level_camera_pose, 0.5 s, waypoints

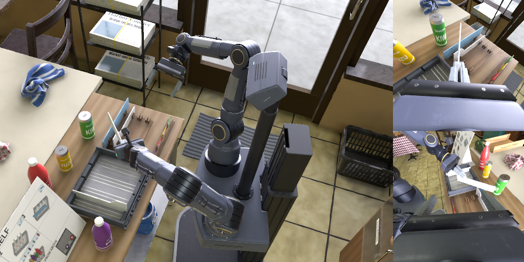R -46 1279 1210, -43 46 -78, -87 3 49, 110. L -184 1401 1015, -36 60 72, 89 0 45, 3. Base. Camera 2383, 6 79 61, 100 -8 0
R489820553457546422413503549110 L454850504464560572589500545003 B500500500

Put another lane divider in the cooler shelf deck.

R489820552457546422413503549110 L457852471431560539549500587000
